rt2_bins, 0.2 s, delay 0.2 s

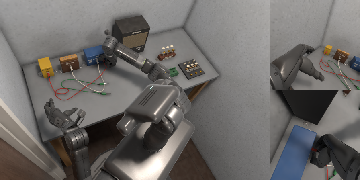R 523 -384 854, 49 31 -82, -47 -69 -54, 10, tips 17 29 107, 18 65 108, 6 44 72, -10 40 64, -22 40 57. L 423 14 976, 48 -63 -61, -87 -44 -23, 96, tips 15 12 123, 21 -106 124, 4 -106 125, -13 -107 122, -28 -104 102. Base. Camera 13 231 1854, 20 -50 -85, -79 -59 16

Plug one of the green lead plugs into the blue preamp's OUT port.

0 108 130 147 123 107 125 229 128 128 128 128 128 128 128 128 128 128 128 128 128 128 129 128 128 128 128 128 128 0 128 128 128 128 128 128 128 128 128 128 128 128 128 128 128 128 128 128
